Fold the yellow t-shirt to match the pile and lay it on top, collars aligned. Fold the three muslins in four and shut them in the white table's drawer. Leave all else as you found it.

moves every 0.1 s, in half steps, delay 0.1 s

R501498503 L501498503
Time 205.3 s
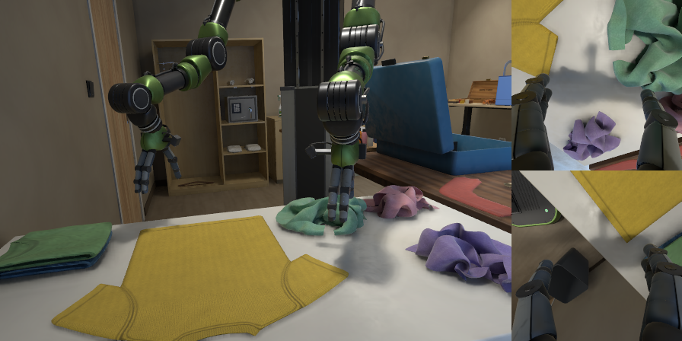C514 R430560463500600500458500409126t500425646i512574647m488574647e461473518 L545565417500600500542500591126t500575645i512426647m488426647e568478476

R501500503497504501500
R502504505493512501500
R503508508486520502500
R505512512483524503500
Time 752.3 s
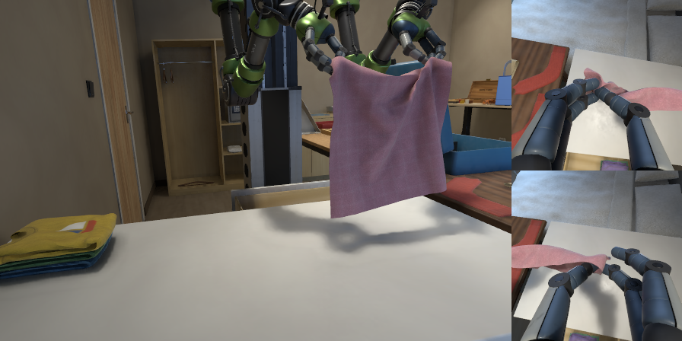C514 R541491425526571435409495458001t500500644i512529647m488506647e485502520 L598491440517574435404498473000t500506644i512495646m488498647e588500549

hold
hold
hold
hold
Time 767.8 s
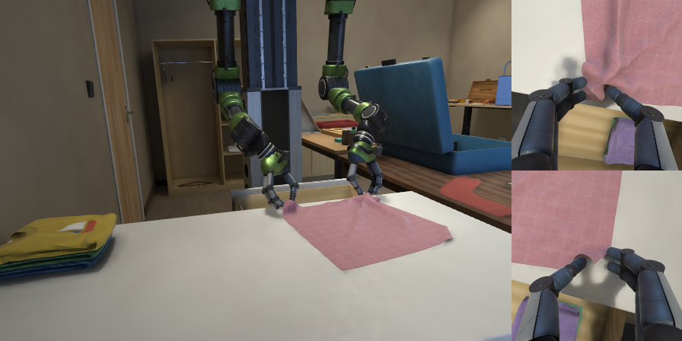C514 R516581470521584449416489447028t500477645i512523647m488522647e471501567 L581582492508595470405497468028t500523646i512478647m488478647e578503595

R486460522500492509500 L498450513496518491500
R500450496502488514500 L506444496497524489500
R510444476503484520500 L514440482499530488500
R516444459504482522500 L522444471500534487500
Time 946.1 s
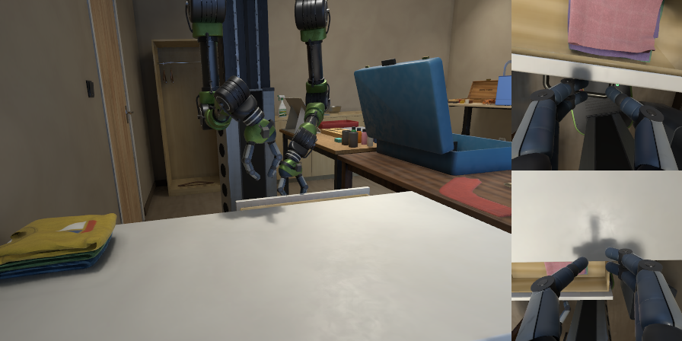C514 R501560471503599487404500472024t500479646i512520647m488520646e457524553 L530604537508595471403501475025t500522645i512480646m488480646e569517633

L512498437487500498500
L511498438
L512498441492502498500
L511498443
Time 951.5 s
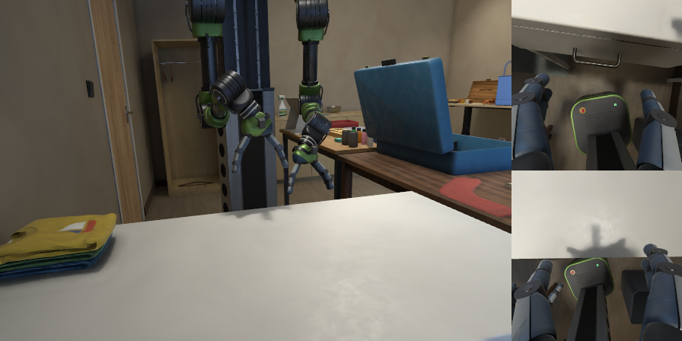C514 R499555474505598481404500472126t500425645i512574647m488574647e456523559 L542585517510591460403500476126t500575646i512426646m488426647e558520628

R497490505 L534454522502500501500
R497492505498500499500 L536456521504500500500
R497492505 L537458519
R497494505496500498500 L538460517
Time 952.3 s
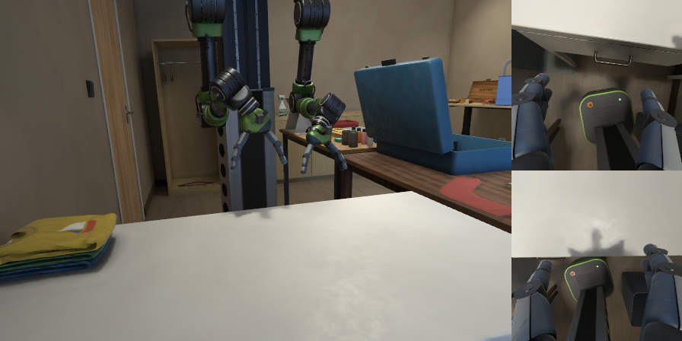C514 R499552475506597478404500472126t500425645i512574647m488574647e455523561 L555570523509592462403499476126t500575646i512426646m488426647e550518633

hold
hold
hold
hold
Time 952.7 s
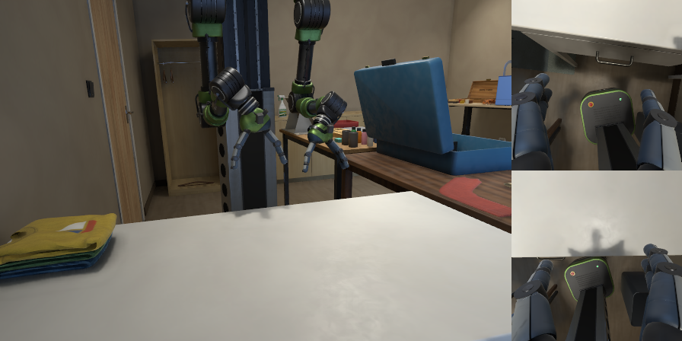C514 R499552475506597478404500472126t500425645i512574647m488574647e455523561 L556570523509592462403500476126t500575646i512426646m488426647e549518633

hold
hold
hold
hold
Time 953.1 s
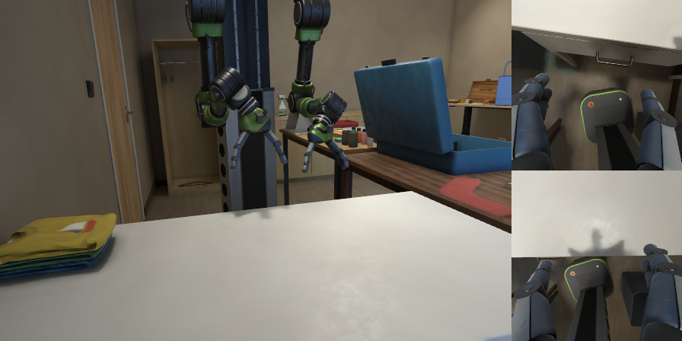C514 R499552475506597478404500472126t500425645i512574647m488574647e455523561 L556570523509592462403500476126t500575646i512426646m488426647e549518633

hold
hold
hold
hold
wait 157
done
